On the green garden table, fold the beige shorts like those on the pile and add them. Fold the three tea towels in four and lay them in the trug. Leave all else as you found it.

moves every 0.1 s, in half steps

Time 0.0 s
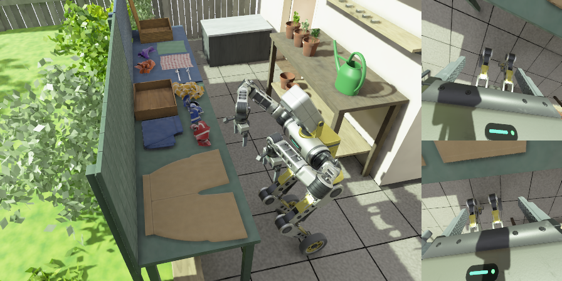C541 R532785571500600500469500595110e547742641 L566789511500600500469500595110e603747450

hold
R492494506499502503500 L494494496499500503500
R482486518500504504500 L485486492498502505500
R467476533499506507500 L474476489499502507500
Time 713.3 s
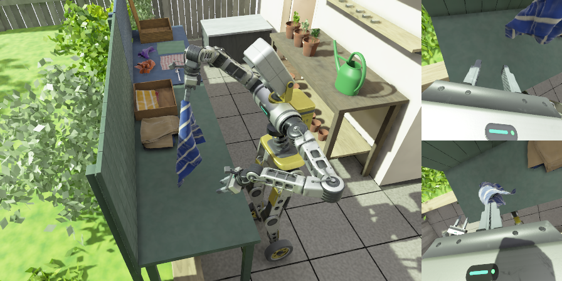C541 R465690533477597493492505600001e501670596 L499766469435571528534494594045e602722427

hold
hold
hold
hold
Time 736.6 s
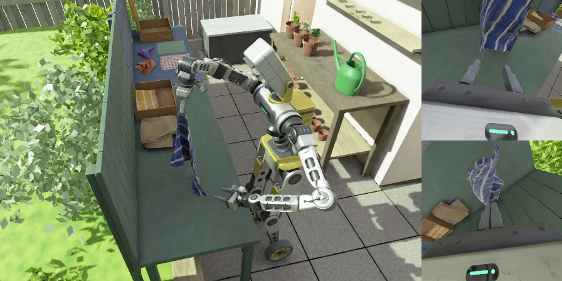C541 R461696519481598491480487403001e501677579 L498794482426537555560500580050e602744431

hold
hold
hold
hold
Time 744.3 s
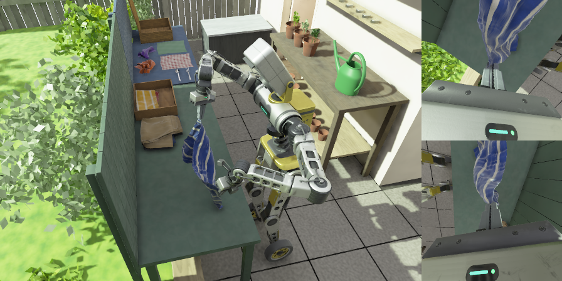C541 R480714529485598486419479445001e493679606 L500765459462591517584526548002e588721426

R522526507495516494500 L519468468478508484500
R522528507495518496500 L519470468478508484500
R522530507497518495500 L518470466477508485500
R519530506497514495500e500502513 L519470463477506485500
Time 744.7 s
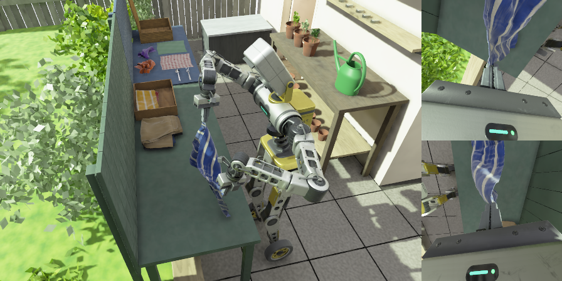C541 R485720531487598484412481456001e492681610 L504758452473596503589523539002e585719426

R519532506499514494500 L520470465478506484500e487482502
R521532505499514494500 L521472462479508486500e492478502
R521534505499512494500 L520472460480506488500e498480501
R519534506499512494500 L522474459482506487500e498488501
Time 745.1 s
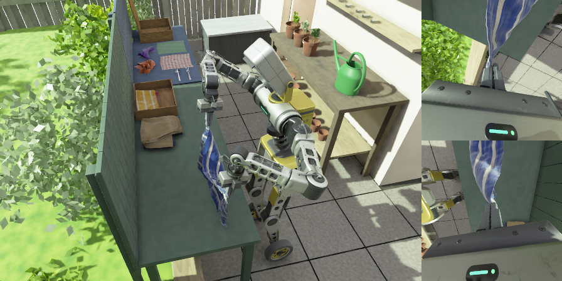C541 R489727532489598484408484465001e492682612 L508752444483598489593519532002e584715426

R519536506499512494500 L522474459481506485500
R518538504499512494500 L522474459479506486500
R520538503499512494500 L520474460480506488500
R520538503499512494500 L521476458480506488500
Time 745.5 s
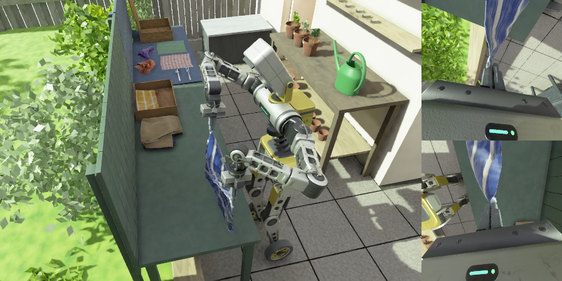C541 R493735533492598484404488474001e491685613 L513746435492597476596514525002e583714427

R517536502500512496500 L521478458482506487500
R513530503500510496500 L517482467486506489500
R510522502500506496500 L512488476489504492500
R505512502 L507494487494502496500
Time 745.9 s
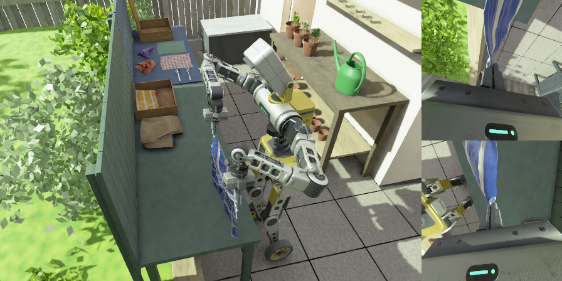C541 R496742533495599485402492481001e489687613 L517742428498594466598509520002e583713427

R503504501500502500500 L503498496
hold
hold
hold
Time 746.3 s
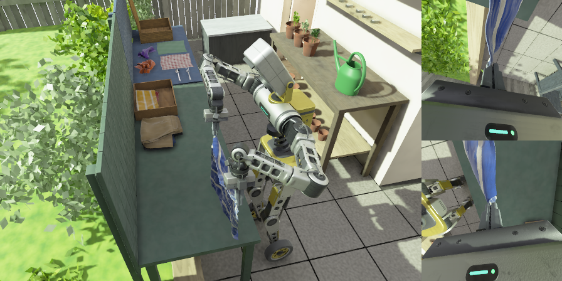C541 R496742533494599485402492482001e489687613 L517742427499594465598509519002e583713427

hold
hold
hold
hold
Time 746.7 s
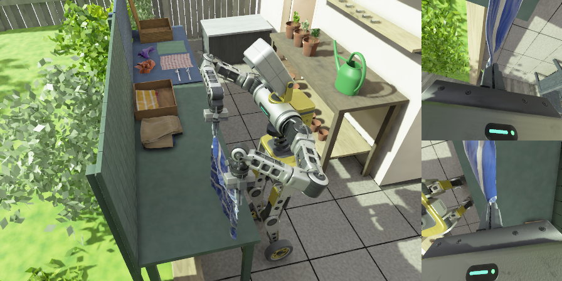C541 R496742533494599485402492481001e489687613 L517742427499594465598509519002e583713427

hold
hold
hold
hold
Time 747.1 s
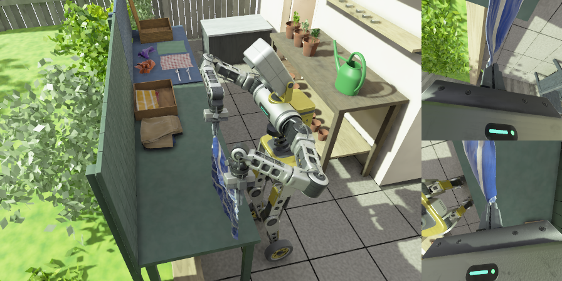C541 R496742533494599485402492481001e489687613 L517742427499594465598509519002e583713427

hold
hold
hold
hold
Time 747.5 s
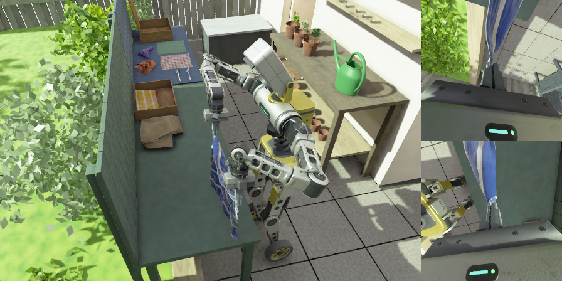C541 R496742533494599485402492481001e489687613 L517742427499594465598509519002e583713427

hold
hold
hold
hold
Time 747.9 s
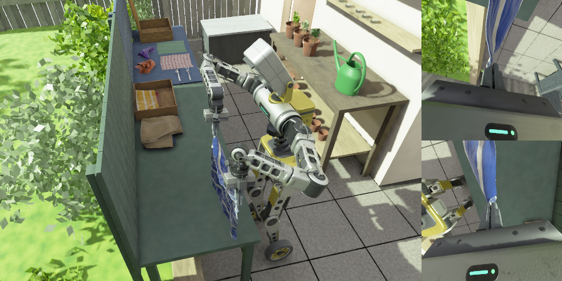C541 R496742533494599485402492481001e489687613 L517742427499594465598509519002e583713427

hold
hold
hold
hold
hold
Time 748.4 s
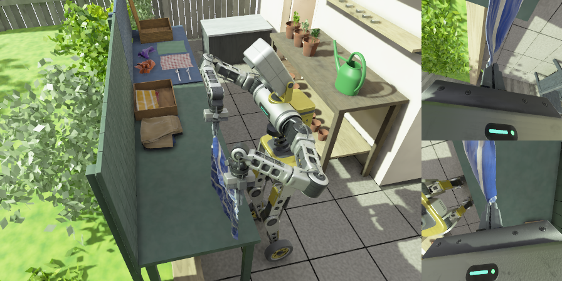C541 R496742533494599485402492481001e489687613 L517742427499594465598509519002e583713427

R498498505
R497498511 L499498498
R495496521 L499496498
R495496525e505496527 L499496498
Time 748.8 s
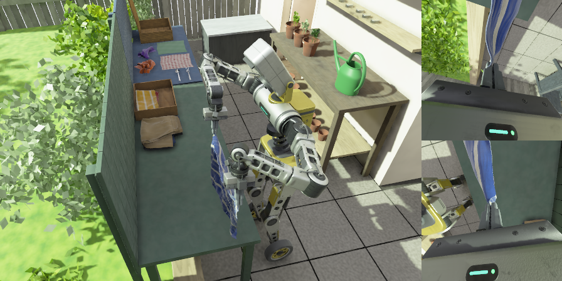C541 R495742536494599485402492482001e489688616 L517742427499594465598509519002e583713427

R493496526500498500500 L500496500
R495496525 L501496497
R495498521
R497498515501500502500 L501498497
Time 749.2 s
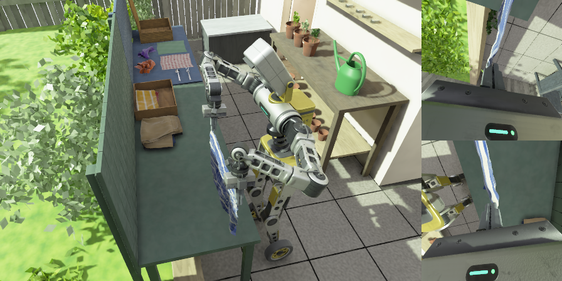C541 R494741541494599484402491481001e490688621 L517741427498594465598509519002e583712427

R498498510
hold
L501500497
L501500497497500499500
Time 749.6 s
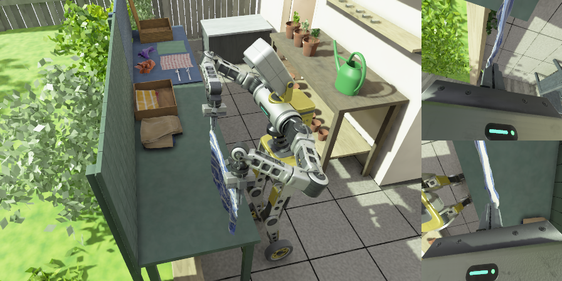C541 R494741542494598484402491480001e490688622 L517741427498594466598509519002e583712427

hold
hold
hold
hold
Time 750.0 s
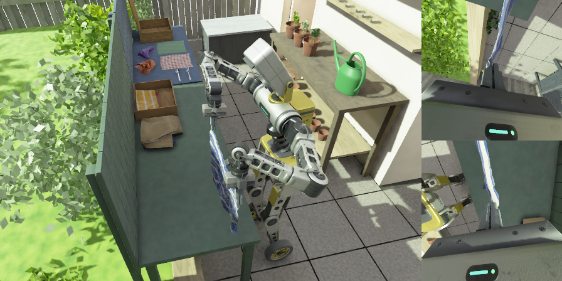C541 R494741542494598484402491480001e490688622 L517741427498594465598509519002e583712427

hold
hold
hold
hold
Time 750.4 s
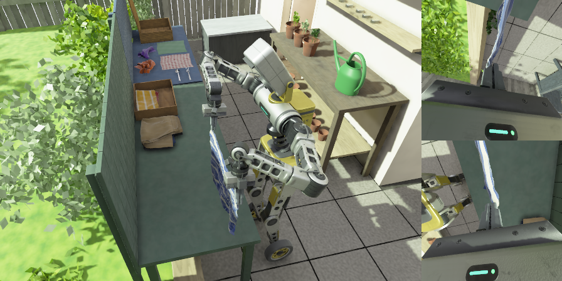C541 R494741542494598484402491480001e490688622 L517741427498594465598509519002e583712427

hold
hold
hold
hold
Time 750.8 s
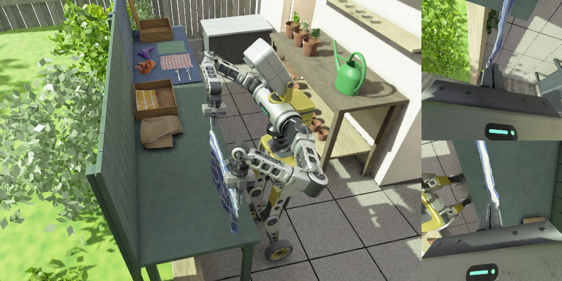C541 R494741542494598484402491480001e490688622 L517741427498594465598509519002e583712427

hold
hold
hold
hold
hold
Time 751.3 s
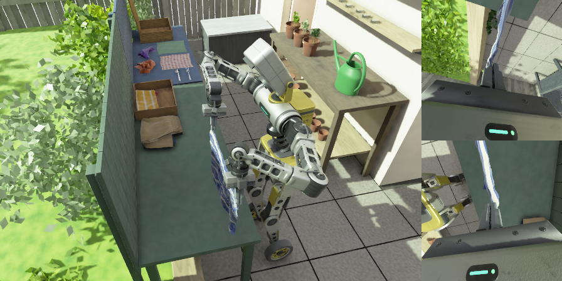C541 R494741542494598484402491480001e490688622 L517741427498594465598509519002e583712427

R500504500504502498500 L502504495
R501506497506502499500 L504510494499500498500
R504508494508500498500 L505516493498500496500
R507508492508500498500 L507520492495500496500
